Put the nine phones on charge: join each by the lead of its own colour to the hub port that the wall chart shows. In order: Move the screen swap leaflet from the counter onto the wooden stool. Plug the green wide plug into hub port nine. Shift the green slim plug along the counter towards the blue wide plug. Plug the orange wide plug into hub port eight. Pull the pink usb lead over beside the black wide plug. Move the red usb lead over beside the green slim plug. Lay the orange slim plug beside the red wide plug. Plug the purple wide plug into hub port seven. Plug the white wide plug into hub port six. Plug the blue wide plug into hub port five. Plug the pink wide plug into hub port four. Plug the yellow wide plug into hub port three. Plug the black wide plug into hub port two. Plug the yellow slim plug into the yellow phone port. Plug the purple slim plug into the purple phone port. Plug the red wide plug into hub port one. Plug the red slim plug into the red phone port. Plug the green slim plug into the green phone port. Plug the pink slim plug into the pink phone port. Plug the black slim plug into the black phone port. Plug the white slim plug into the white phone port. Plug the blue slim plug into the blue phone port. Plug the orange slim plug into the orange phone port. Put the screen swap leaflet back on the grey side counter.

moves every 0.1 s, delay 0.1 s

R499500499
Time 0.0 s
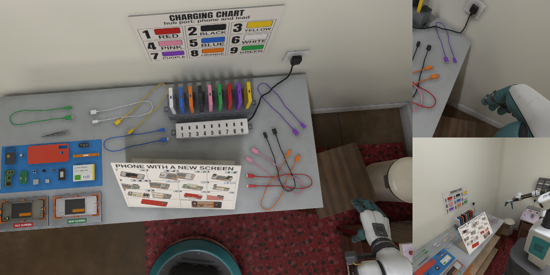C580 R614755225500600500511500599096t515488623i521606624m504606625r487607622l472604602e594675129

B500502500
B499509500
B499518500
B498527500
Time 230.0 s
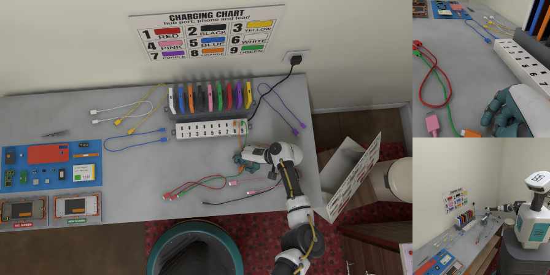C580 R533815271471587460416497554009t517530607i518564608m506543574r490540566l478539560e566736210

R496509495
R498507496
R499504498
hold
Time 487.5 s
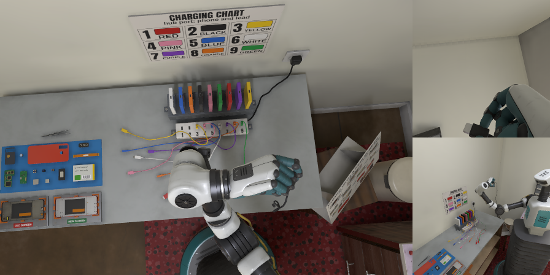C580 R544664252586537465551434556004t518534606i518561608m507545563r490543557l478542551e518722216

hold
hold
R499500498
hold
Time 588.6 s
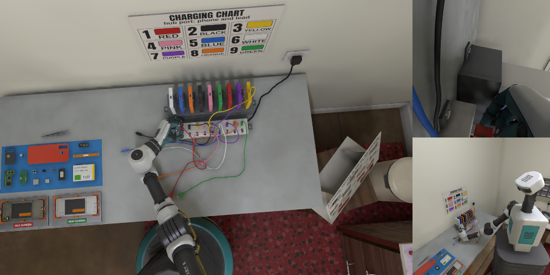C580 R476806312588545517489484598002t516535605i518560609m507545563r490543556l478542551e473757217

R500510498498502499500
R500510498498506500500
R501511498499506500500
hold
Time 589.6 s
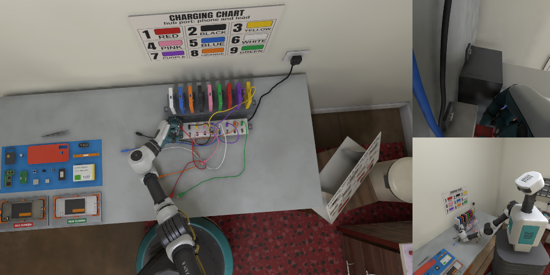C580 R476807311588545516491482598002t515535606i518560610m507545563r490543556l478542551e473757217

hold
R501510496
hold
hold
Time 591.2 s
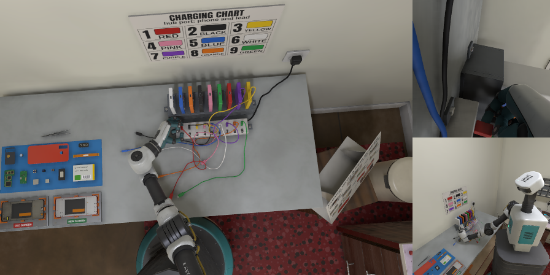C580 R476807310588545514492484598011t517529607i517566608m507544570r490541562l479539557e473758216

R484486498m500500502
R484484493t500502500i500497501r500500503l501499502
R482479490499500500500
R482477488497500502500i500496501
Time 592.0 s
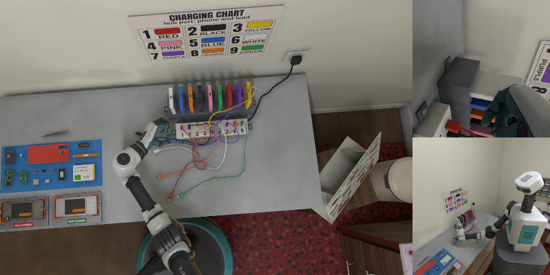C580 R465793304582556511491493599006t517533605i518563607m506543574r490541566l479539559e469761208

R501487473485493520500t500496502i500503502m500500501r500500501l500499501
R503489468484491522500i499504502
R505493464484489524500i499505503m500500502
R507496460484487526500
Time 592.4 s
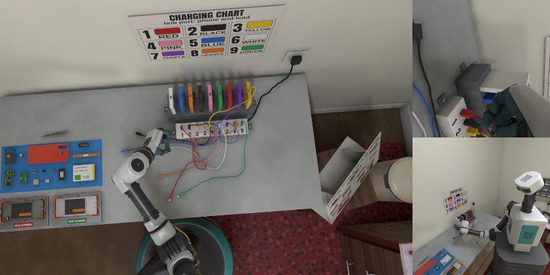C580 R464788293562579504481510598004t518533605i518561607m506543573r490540565l479539559e473767199

R509499459485485527500
R509504462486484525500
R508509468488484523500
R506513471488485522500
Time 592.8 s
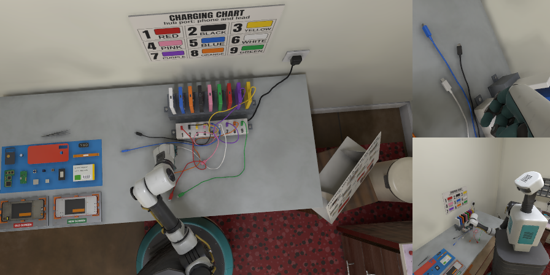C580 R466789276528596495455517588007t518531606i518563608m506543574r490541566l479539559e492773193

R505515472488485522500
R505516473487485522500
R506517473487486523500
R506518472486486524500
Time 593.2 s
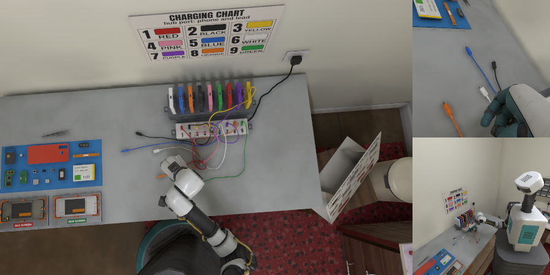C580 R467794264501599483431513571007t518531606i518563608m506543574r490541566l479539559e528768193

R504520476487490522500
R501522482490494518500
R497523487494497512500
R495522491
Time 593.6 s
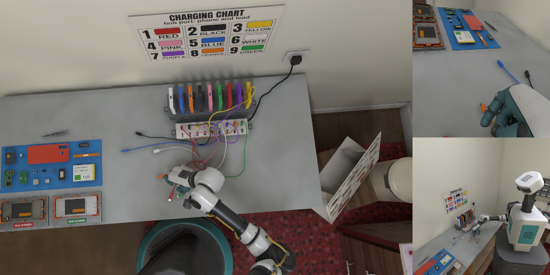C580 R468802252476590465418500557007t518531606i518563608m506543574r490541566l479539559e550754194

R495515495
hold
R500502500
hold
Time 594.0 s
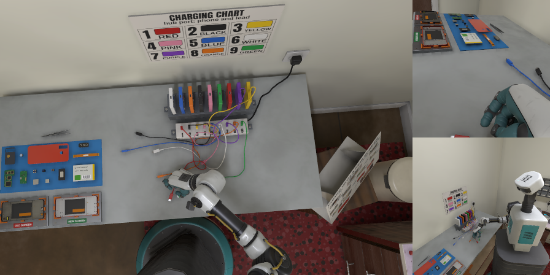C580 R466807250472588463418498557007t518531606i518563608m506543574r490541566l479539559e547758191

hold
hold
R499501500
R499501501
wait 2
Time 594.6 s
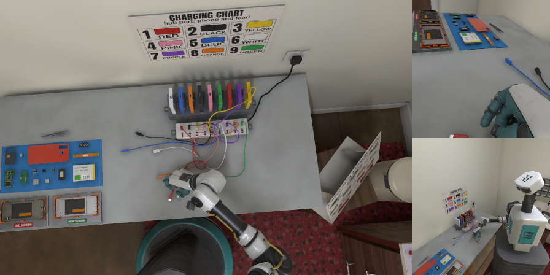C580 R466808250472589463418498557007t518531606i518563608m506543574r490541566l479539559e547757191

hold
R496510494503501500500
R492518489506502500500
R491521488506502500500
R492520490506501500500
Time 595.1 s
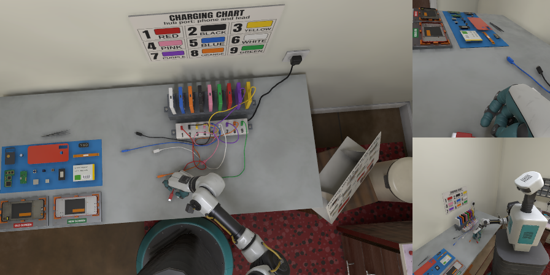C580 R464812247471590468419495558007t518531606i518563608m506543574r490541566l479539559e543762184

R494517492
R494514495
R496510497
R497507498
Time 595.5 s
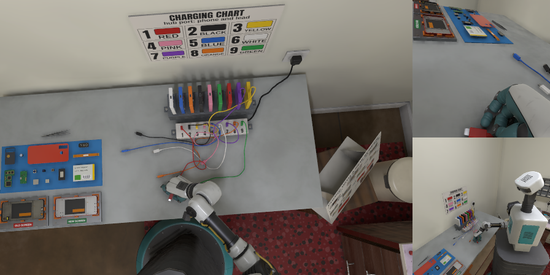C580 R462818245471591472419493558007t518531606i518563608m506543574r490541566l479539559e539765179

R498506498
Rt499504502i500495500
hold
Rt499503502i500495500
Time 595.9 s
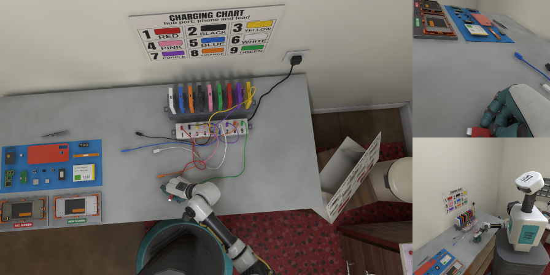C580 R462819245471592472419493558005t518533604i518562608m506543574r490541566l479539559e538766179

Rt499499501i500498499
Rt499503498i501494496m500500498r500500498l500501498
R499505499t500508497i502490494m500500497r500500497l501500497
Rt500510496i502489494m500500497l501501497
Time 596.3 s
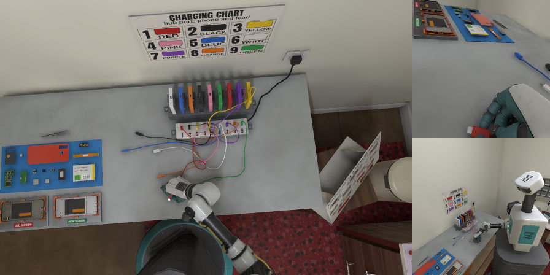C580 R462819245471592472419493558002t519534604i518559608m506543574r490541566l479539559e538766179

Rt500510497m500500497r500500497l501501497
Rt500510497i502489495m500500497r499500497
R499504500497500501500m500500497l500500498
R499504500495500501500m500500497r500500497l500500498
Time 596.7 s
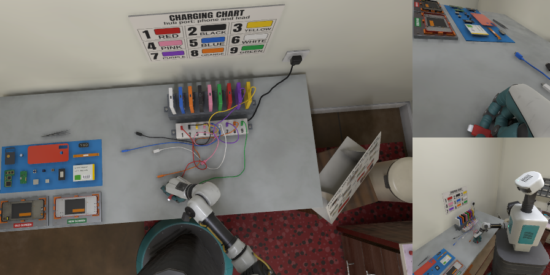C580 R462819245471592472419493558000t519535604i518558607m506543570r490541562l479540555e538766179

R499504499494500500500
R499504499494500500500m500500497r500501497l500501498
Rt500511495m500500497l500501498
R499504499498500500500
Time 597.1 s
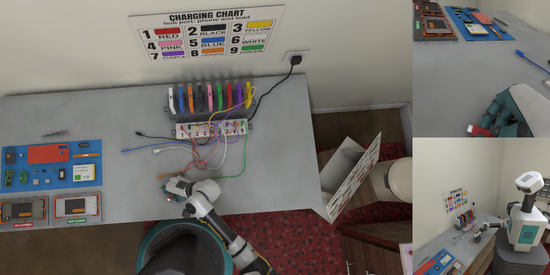C580 R462819245470589465419496558000t519535605i519557607m506543566r490541558l479541553e538765182

Rm500501498r500501498l500501499
hold
hold
R499498499t500509496i502491496m500501499r499501499
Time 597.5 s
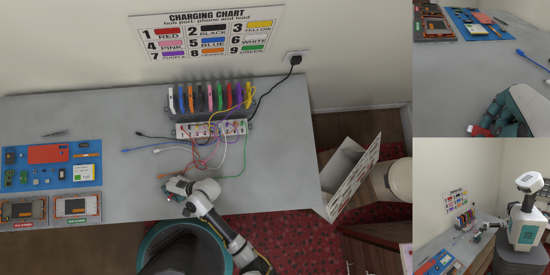C580 R462819245470589464419496558001t519535605i519557607m506544563r490542556l478542551e538765182

R501493499i502492496
R509491502499504500500t500506498i501494497
R519493506500510500500t500503498i500497498l500500499
R527494510500514500500t500502499i500498499m500500501l501500500
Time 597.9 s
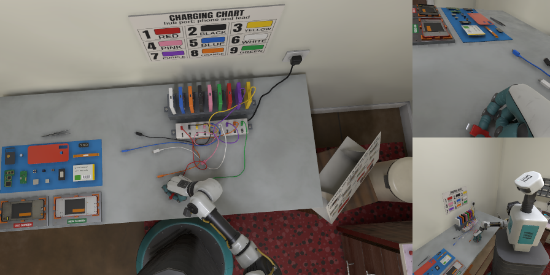C580 R464816245469588465421497562001t518535606i519557607m506545563r489543556l478542551e541763182

R530494511500515500500r500500501
R531497511500516500500i500499500m500499502r500500502l501499501
R531502511500516500500t500504498i500498499
R530504511500515500500
